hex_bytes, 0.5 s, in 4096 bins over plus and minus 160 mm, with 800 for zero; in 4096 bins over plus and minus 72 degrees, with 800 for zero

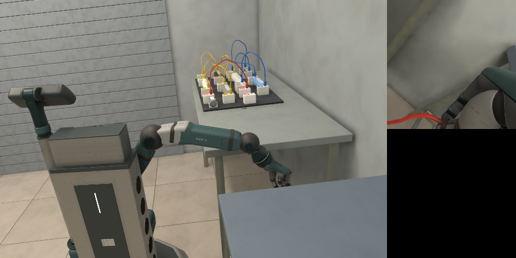R 263 697 973, -1 99 -11, 100 1 0, 0, tips 16 39 125, 16 55 127, 6 45 63. Base. Camera 1371, -4 39 92, 100 10 0

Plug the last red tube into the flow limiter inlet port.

8787FB7EB7FD8007E3FFF7F67C281B7F785181D800800800800800800
